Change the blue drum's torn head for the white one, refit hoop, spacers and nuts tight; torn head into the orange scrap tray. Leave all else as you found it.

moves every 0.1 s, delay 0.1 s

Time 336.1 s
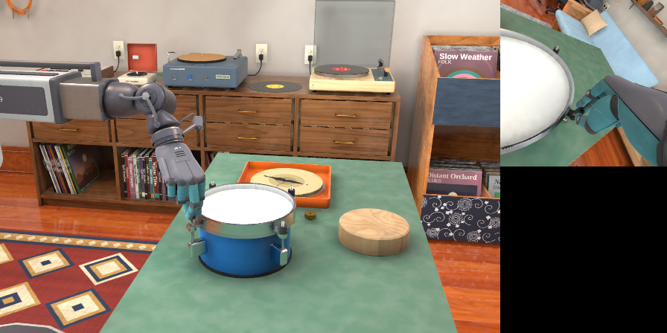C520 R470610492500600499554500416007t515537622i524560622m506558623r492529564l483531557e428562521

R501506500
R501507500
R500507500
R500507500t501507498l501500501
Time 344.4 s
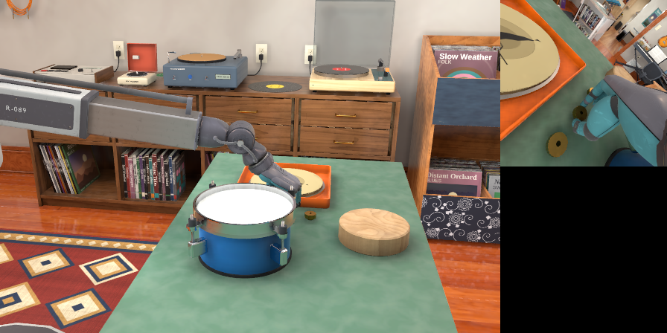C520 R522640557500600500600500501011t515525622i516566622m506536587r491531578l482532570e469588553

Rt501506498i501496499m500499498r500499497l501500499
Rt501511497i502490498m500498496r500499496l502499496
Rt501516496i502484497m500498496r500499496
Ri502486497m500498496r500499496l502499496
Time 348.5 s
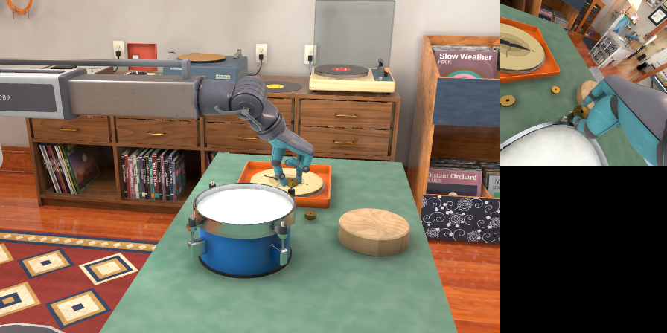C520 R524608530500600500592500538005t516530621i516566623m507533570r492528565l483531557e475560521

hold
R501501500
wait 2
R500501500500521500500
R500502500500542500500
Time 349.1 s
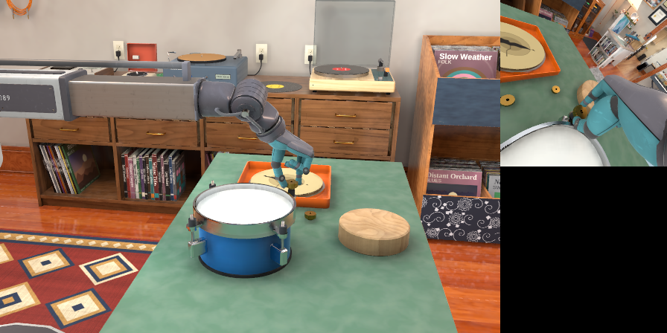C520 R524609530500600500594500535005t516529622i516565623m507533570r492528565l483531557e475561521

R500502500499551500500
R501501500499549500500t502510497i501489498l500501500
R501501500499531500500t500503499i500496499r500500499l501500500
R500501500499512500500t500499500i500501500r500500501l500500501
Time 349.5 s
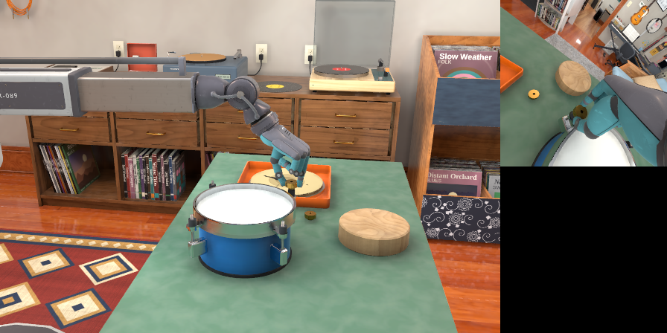C520 R524609530500600500595500468005t515529622i516565623m507533570r492528565l483531557e471561536

R500501500r500500501l500500501
Ri500501500
Rt500499500i500501500r500500499
Rt500498500i500503500
R500499500
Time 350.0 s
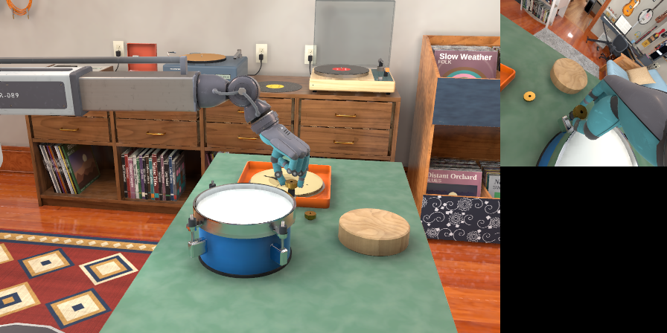C520 R524608530500600500593500463009t515527622i516568623m507533570r492528566l483531557e471561539

R500497500i500501500
R498498500i499500500m500502505r500501505l500499504
R494501500i499500500m500501510l500500505
R487502495m500501507l500501509
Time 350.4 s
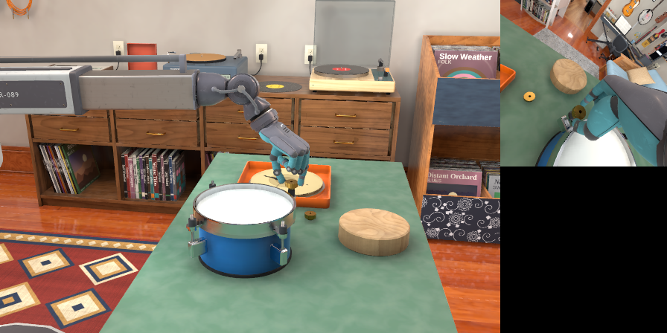C520 R523607530500600500593500463011t515525622i516570623m507533572r492528567l483531559e471560539

R485501489m499502509r499500503l500501505
R502501485m499501505r499501503
R521501487i500496500m500501505r499501503l500501502
R521502501i500499500m500501503r500501503l500501502
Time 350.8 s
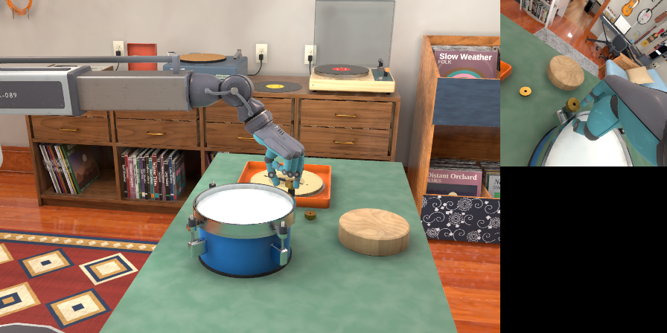C520 R522607525500600500593500463012t515525622i515570623m506535582r492529573l482531565e468560536

R511502518m500501503r500501503l500501502
R511501523m500501503r500501503l500501502
R514502520t507503500l500500504
R499502517t509509499
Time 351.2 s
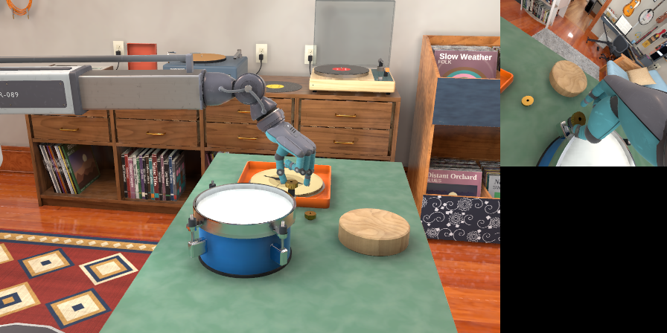C520 R528607531500600500593500464022t510516623i515570623m506536586r492531576l482532567e475560539

R480502513t506511499
R480501498t501504500
R490501482t499500500
R489501479t498498500
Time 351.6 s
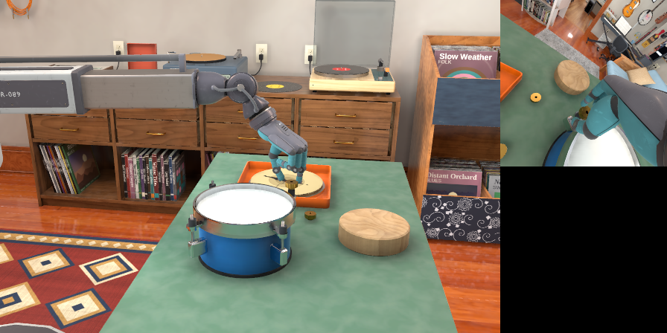C520 R523608533500600499593500463012t517527622i515571623m507536586r491531578l482532570e470560543

R486501482
R501501484t499499500
R521501487t499500500i500495499
R521502502i500499500r500501500
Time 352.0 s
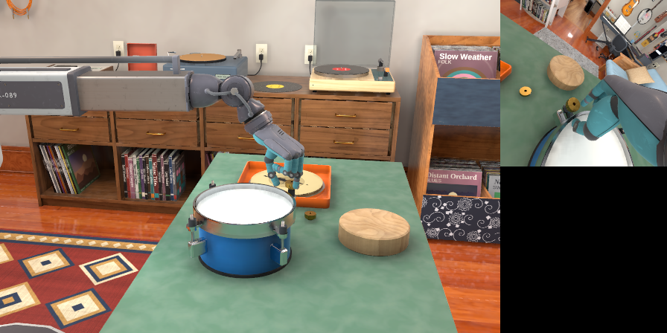C520 R522607525500600500593500463013t516525622i515570623m507536586r491531578l482532570e468560536

R511502518l500500501
R511501522
R515501520t506503500
R499501517t508509499r500499500
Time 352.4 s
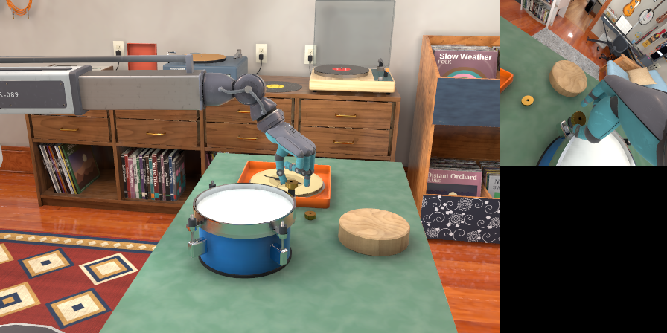C520 R528608531500600500593500464022t510516623i515570623m507536586r491532578l482532570e475560539

R480501513t506511499
R480501498t502504499
R490502483t499500500
R489502479
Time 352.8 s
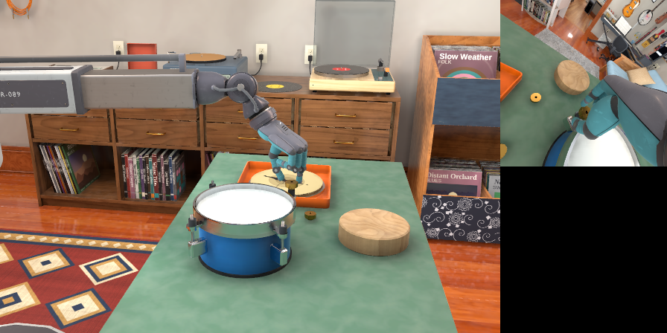C520 R523607533500600499593499463012t517527622i515571623m507536586r492531578l482532570e470560543

R485501482
R501501483t499499500
R521501487i500495499
R521502502i500499500
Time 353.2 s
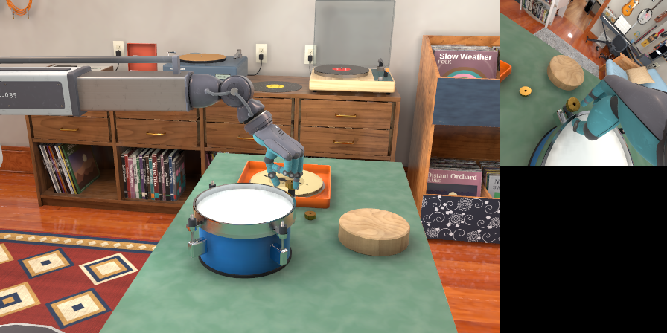C520 R522608525500600500593500463013t515526622i515570623m507536586r492531578l482532570e468560536

R511501518
R511501522
R515501519t506503500
R499502517t508509500
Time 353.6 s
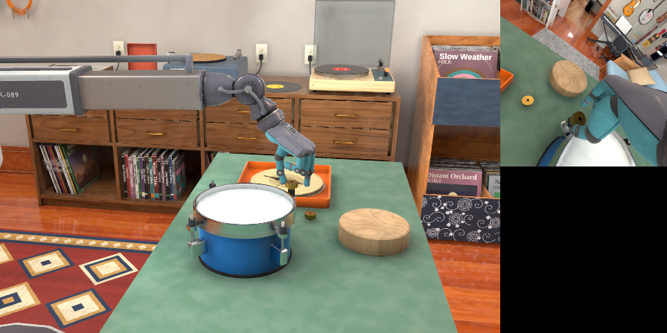C520 R528608531500600500593500464022t510516623i515570623m507536586r492531578l482532570e475560539

R480502514t505511499
R480501499t502505499
R490501482t499500500
R489501478
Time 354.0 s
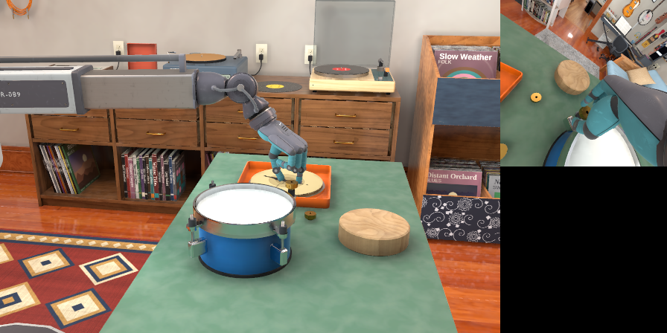C520 R523608533500600500593500463011t517527622i516571623m507536586r492531578l482532570e470560543

R483501482
R486501490t499499500
Ri500495500
hold
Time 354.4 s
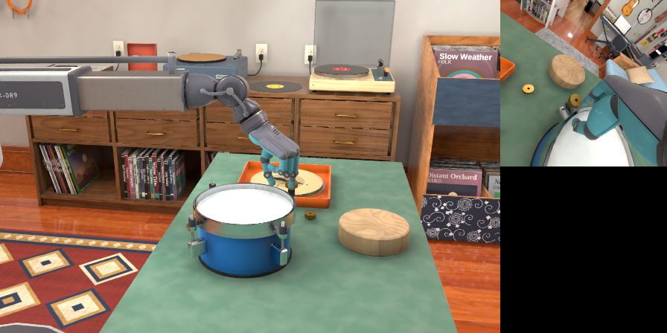C520 R518608527500600500593500463013t515525622i515570623m507536586r492531578l482532570e465560537

Ri500499500
R503501499i500501500
R515501493i500501500
R527502490
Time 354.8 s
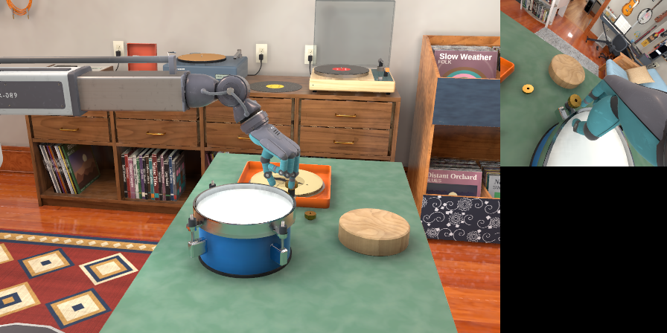C520 R519608527500600500593500463013t515525622i515570623m507536586r492531578l482532570e466560536

R522502502
R511501518
R510501522
R514501520t507503500
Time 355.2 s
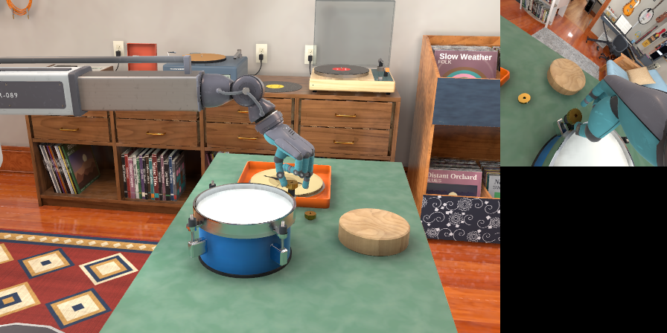C520 R526608529500600500593500464018t508520622i515570623m507536586r492531578l482532570e474560537

R499501517t509509499
R480501513t506512498
R479501499t501504499
R490501483t499500500
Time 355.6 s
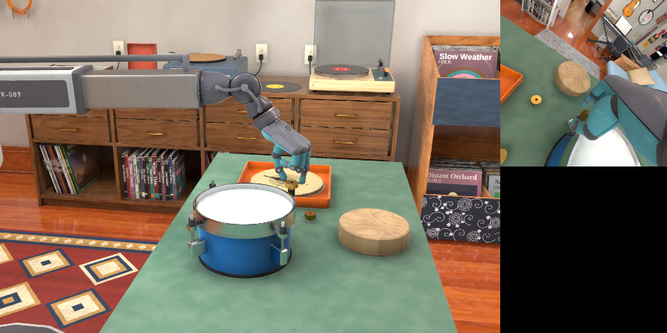C520 R523608535500600499593500463012t517526622i515570623m507536586r492531578l482532570e472560543

R490502479
R486501482i500497500
R501501484t499499500
R521501487i500495499
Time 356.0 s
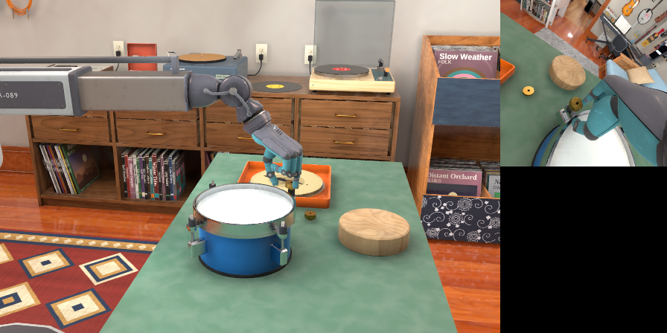C520 R519608527500600500593500463013t516526622i515572623m507536586r492531578l482532570e467560537

R521502501i500499500
R511501517
R511501522
R515502520t506503500
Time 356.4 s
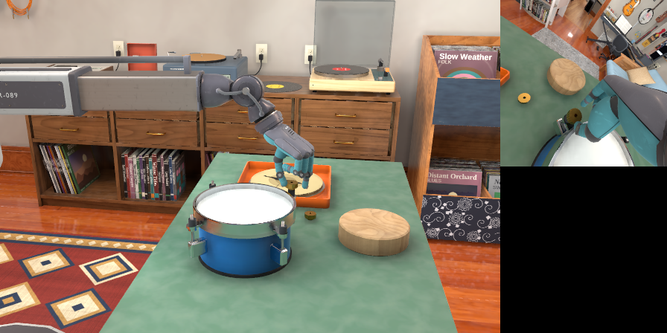C520 R526608529500600500593500464018t509520622i515570623m507536586r492531578l482532570e474560537

R500502518t508509500
R480501514t505512499
R479501498t501504500
R489501482t499500500
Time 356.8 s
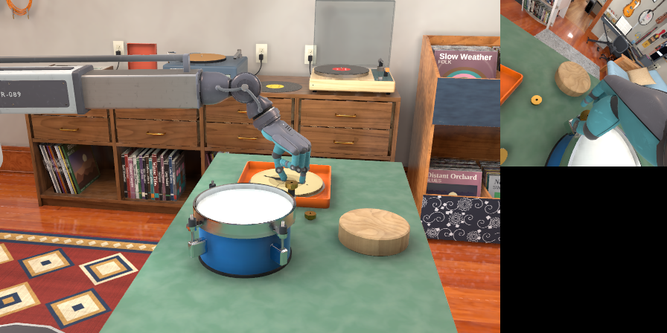C520 R523608535500600499593500463012t517526622i515570623m507536586r492531578l482532570e472560543

R490502478
R486502481
R501501484
R521501487i500496500
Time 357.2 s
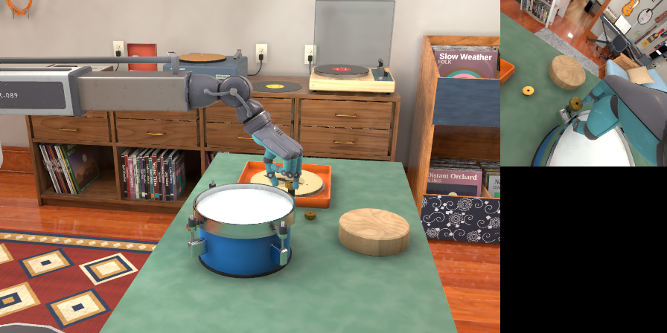C520 R519608527500600500593500463013t515526622i515571623m507536586r492531578l482532570e467560537

R521501502i500499500
R511501518
R511501522t502500500
R515502519t507503500
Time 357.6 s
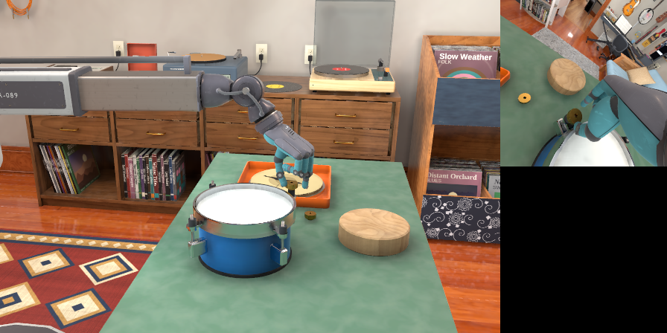C520 R526608529500600500593500464018t509520623i515570623m507536586r492531578l482532570e474560537

R499502517t508509499
R480501514t506512498
R480501499t501505499
R490501483t499500500
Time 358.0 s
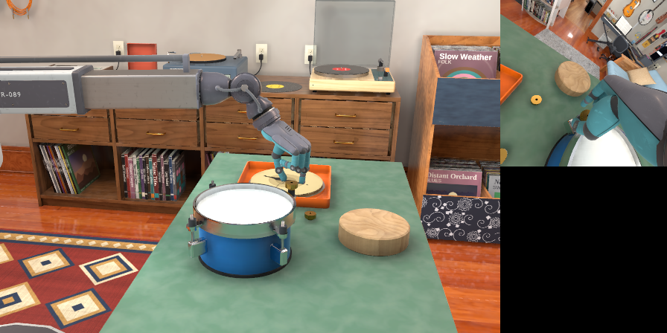C520 R523608535500600499593500463012t517526622i515570623m507536586r492531578l482532570e472560543

R489501479
R485501481
R501502483t499499500
R521502487i500495499
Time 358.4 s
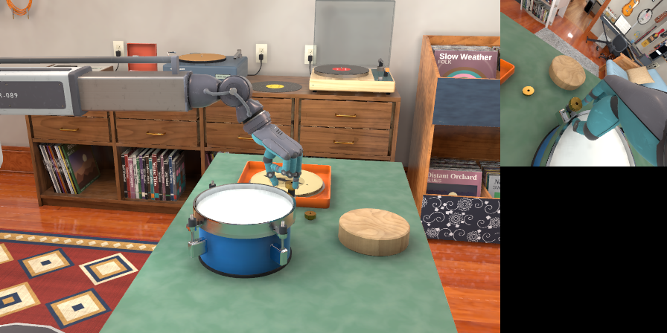C520 R519608527500600500593500463013t516526622i515571623m507536586r492531578l482532570e467560537

R521502502i500499500
R511501518
R511501522
R515501519t506503500
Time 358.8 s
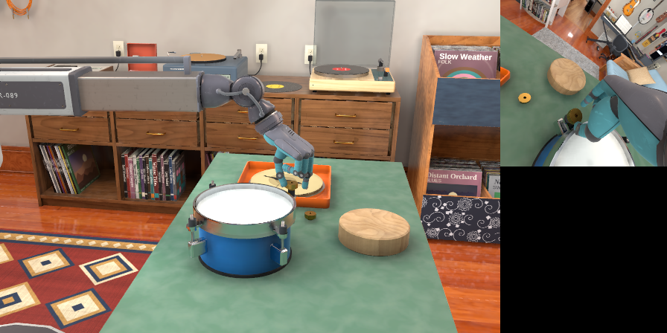C520 R526608529500600500593500464018t509520622i515570623m507536586r492531578l482532570e474560537

R499501517t508509499
R480501514t505512499
R480501499t502505499
R490501482t499500500
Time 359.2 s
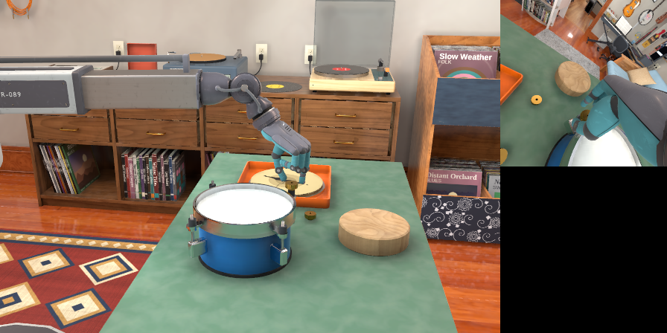C520 R523608535500600499593500463012t517526622i515570623m507536586r492531578l482532570e472560543

R489501478
R483501482
R486502490
Ri500495499
